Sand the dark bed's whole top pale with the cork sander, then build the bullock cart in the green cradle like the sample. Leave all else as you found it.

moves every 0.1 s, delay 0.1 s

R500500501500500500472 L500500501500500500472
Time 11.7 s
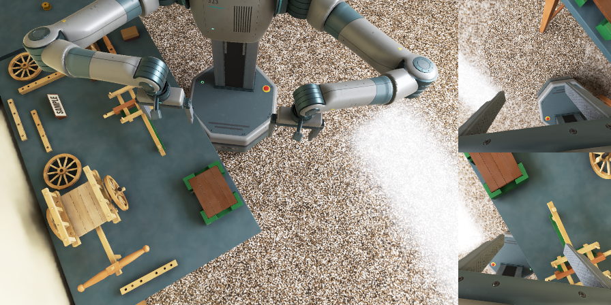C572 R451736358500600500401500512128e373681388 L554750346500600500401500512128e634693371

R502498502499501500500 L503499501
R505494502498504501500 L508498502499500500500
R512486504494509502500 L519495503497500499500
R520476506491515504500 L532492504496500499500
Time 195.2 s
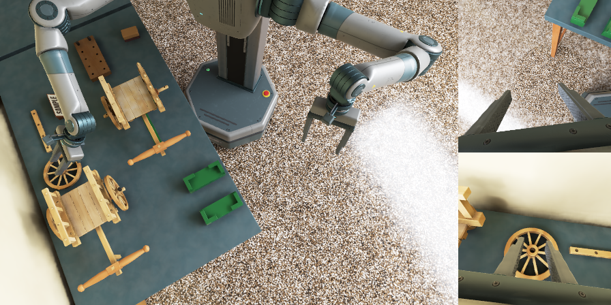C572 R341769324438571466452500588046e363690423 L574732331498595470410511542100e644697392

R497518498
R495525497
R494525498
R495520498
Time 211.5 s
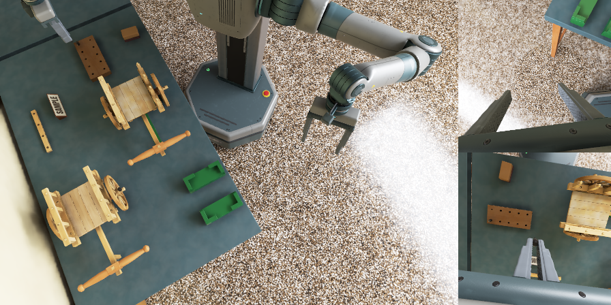C572 R366712418500600501548501412011e339671497 L574732331498595470410511542100e644697391

R531521419e516485424
R529530422
R527541427
R524552433
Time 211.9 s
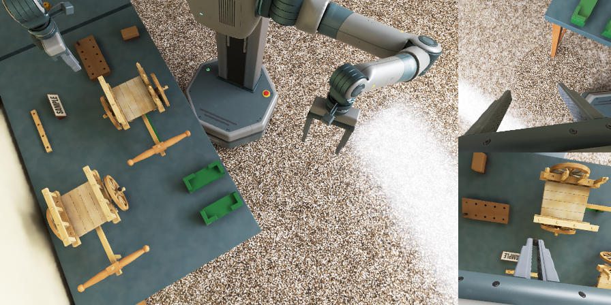C572 R375718393500600501548501412011e343665473 L574732331498595470410511542100e644697391

R520564444
R515572456
R509575473e502532473
R504571487e498530486
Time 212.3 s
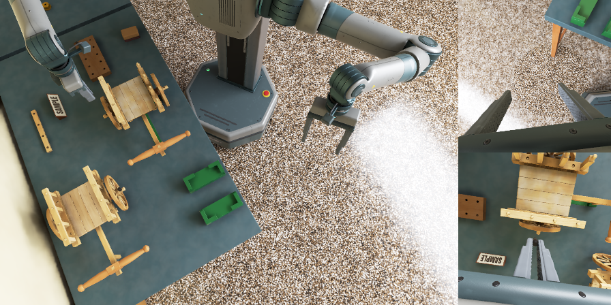C572 R382736376500600501548501412011e347671454 L574732331498595470410511542100e644697391

R501557498
R499541503
R498524504
hold
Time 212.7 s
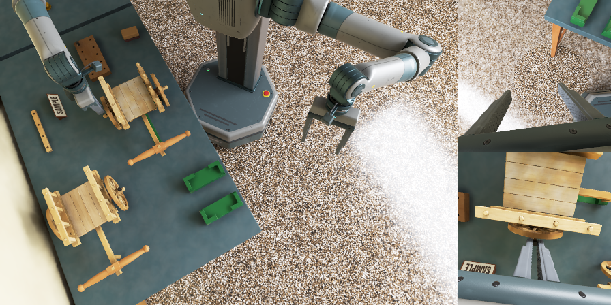C572 R382754374500600500548500412011e347679451 L574732331498595470410511542100e644697392

hold
hold
hold
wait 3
R500500502
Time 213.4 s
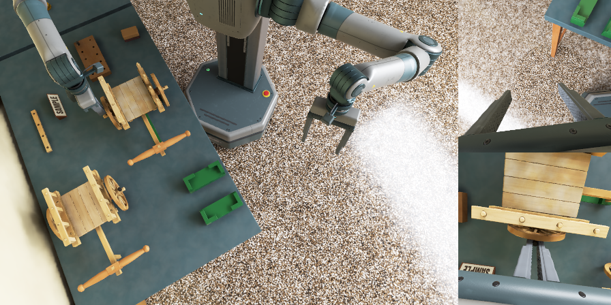C572 R382756374500600500548500412011e346680451 L574732331498595470410511542100e644697392

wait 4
R500503500
R500507500
R500510500
R500511500
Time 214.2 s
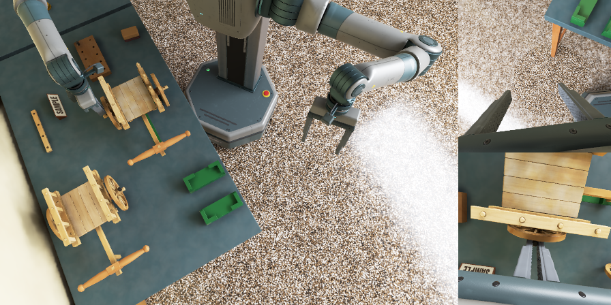C572 R382757374500600500548500412011e346681451 L574732331498595470410511542100e644697392

R500511500
R500511500
R500512501
R500513501
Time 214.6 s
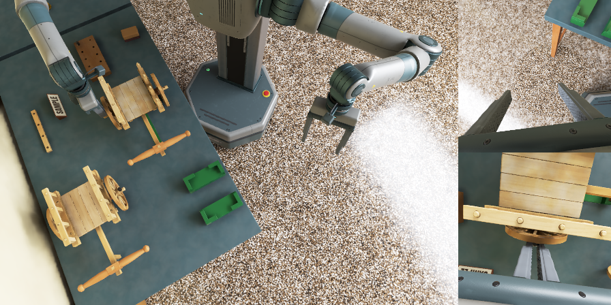C572 R382760374500600500548500412011e346682450 L574732331498595470410511542100e644697392

R500513501
R500512501
hold
hold
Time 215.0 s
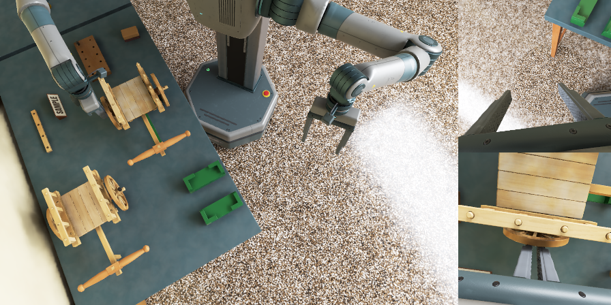C572 R382762374500600500548500412011e346684450 L574732331498595470410511542100e644697392

R500503502
R500501502
hold
R500500501
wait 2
R500501501500500500524
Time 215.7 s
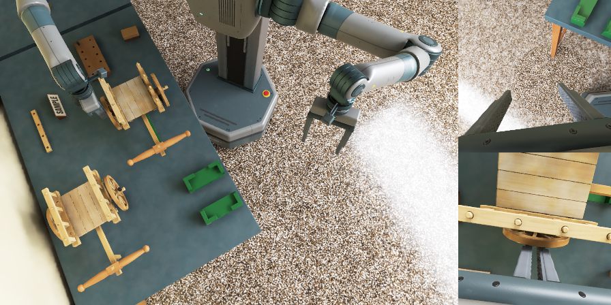C572 R382763374500600500548500412011e346684450 L574732331498595470410511542100e644697392

hold
hold
hold
R500498501
R500493501
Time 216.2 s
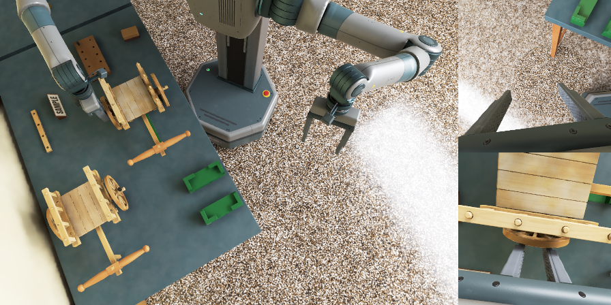C572 R382763374500600500548500412035e346684450 L574732331498595470410511542100e644697392

R500486501
R498481501
R494478501500499500500
R482479500500494500500
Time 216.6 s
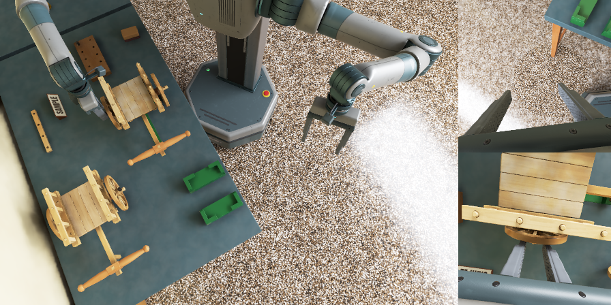C572 R382759374500600500548500412035e346683450 L574732331498595470410511542100e644697392

R468482498500488500500
R453491496500477500500
R442501495500467500500
R435510494500459500500e494512510
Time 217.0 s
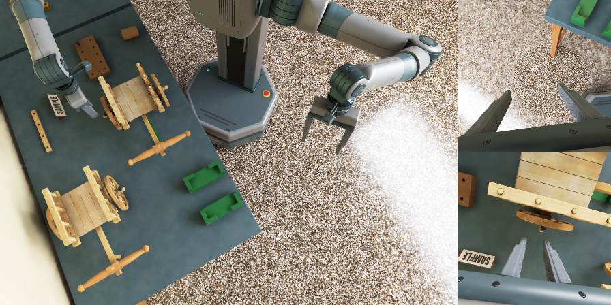C572 R372754373500600500560500420035e345681453 L574732331498595470410511542100e644697392

R432516494500455501500e495514507
R431519494500454501500e497514503
R432522494499453501500e498515499
R432523494499453501500
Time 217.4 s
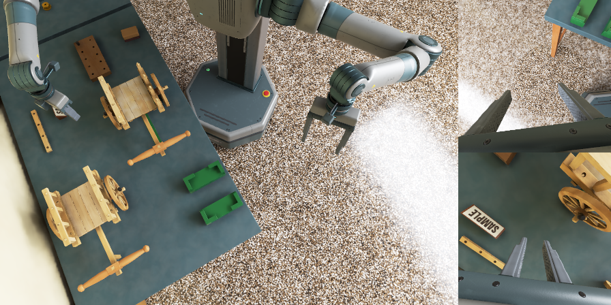C572 R352759371500600500589500455035e343685455 L574732331498595470410511542100e644697392

R432524494499452501500
R432524494500452501500
R433523494500452501500
R437521494500456501500
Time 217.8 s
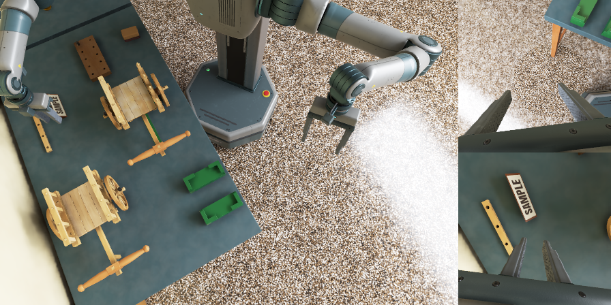C572 R331766369501600500600499503035e344691453 L574732331498595470410511542100e644697392

R444518495499460501500
R455514496499469501500
R467509497499478501500
R480506498500487501500
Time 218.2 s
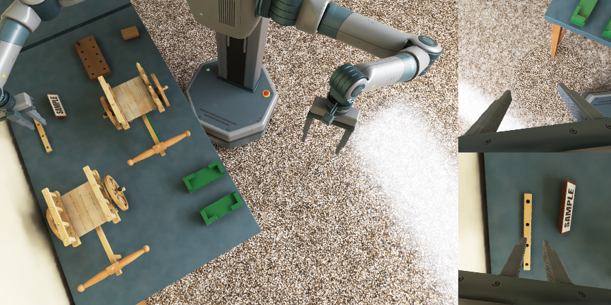C572 R315771367501600500591499542035e346696446 L574732331498595470410511542100e644697392

hold
R496501500
hold
hold
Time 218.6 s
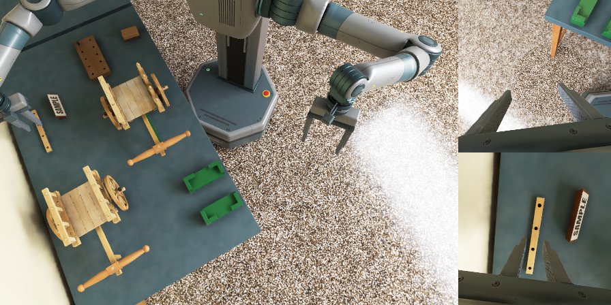C572 R311772367500600500587500549035e348698443 L574732331498595470410511542100e644697392

hold
R500505500
R501511500
R501522500
R501529500
R500529501
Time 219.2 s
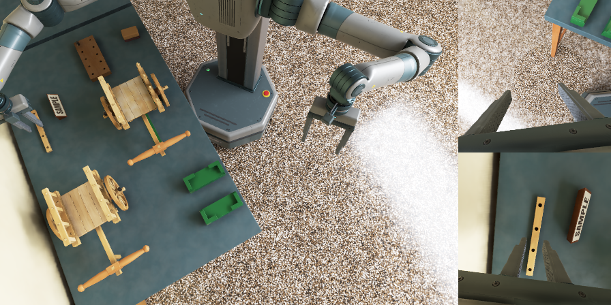C572 R311775366500600500587500549035e349699442 L574732331498595470410511542100e644697392

R500524501
R500515501
hold
hold
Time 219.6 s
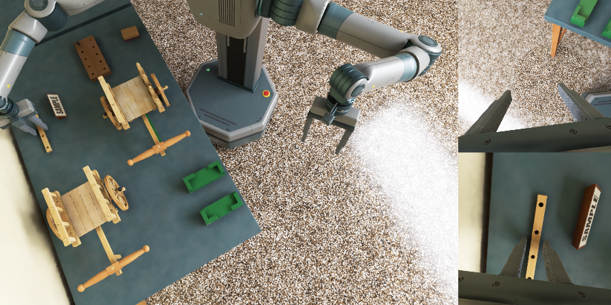C572 R311783366500600500587500549035e349703441 L574732331498595470410511542100e644697392

hold
hold
R500500501500500500466
hold
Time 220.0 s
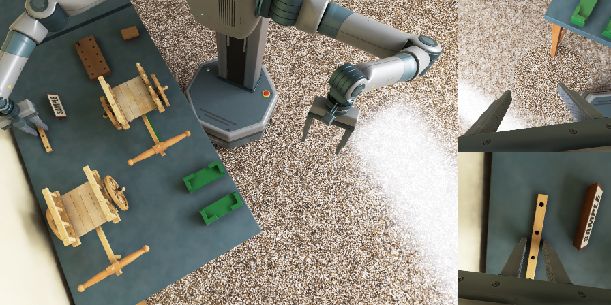C572 R311783366500600500587500549035e349704441 L574732331498595470410511542100e644697392

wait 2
R501499501
R501494501
R502486502
R508473504
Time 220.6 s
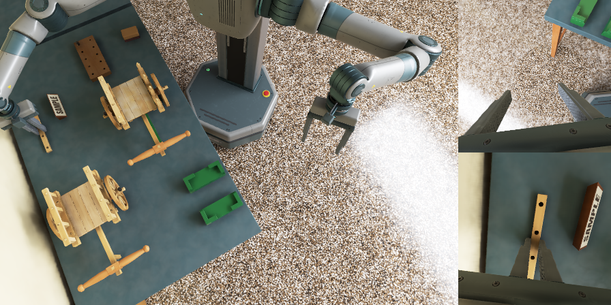C572 R311783366500600500587500549017e349704441 L574732331498595470410511542100e644697392

R517460506
R531448509
R545441513
R557440517e486464536
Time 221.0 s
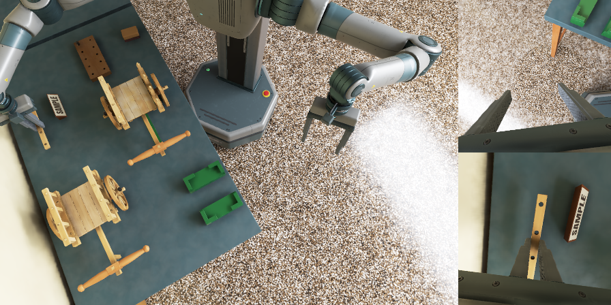C572 R315773367499600500587500549017e347698446 L574732331498595470410511542100e644697392

R565442520e489464535
R572448523
R576453524
R580459525
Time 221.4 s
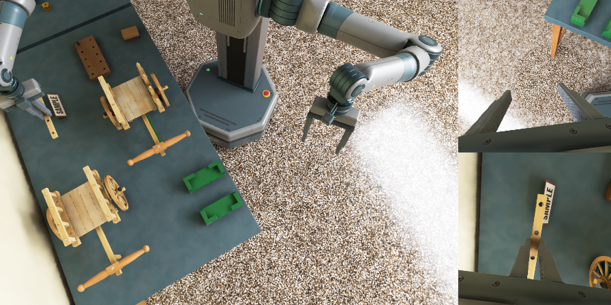C572 R333756372499600499587501549017e342687457 L574732331498595470410511542100e644697392

R582464525
R584469526
R585473526
R586477526e505481497
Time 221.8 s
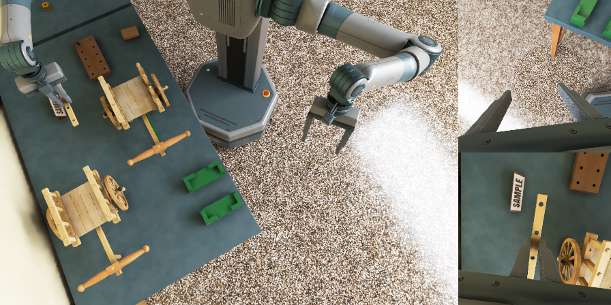C572 R357744379499600500587501549017e342681463 L574732331498595470410511542100e644697391

R588481526e507481491
R589485526500501499500e510480485
R589489526e513480479
R589494526
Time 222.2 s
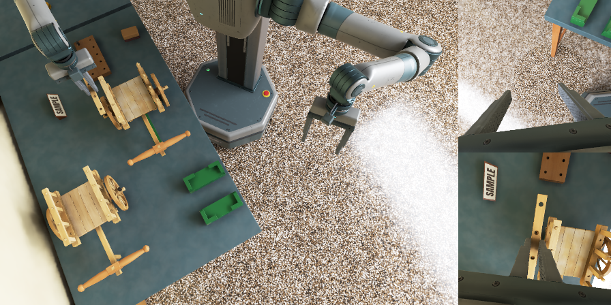C572 R383738386499600500587501549017e343675461 L574732331498595470410511542100e644697391

R588498527
R583502525
R575505523
R559506518
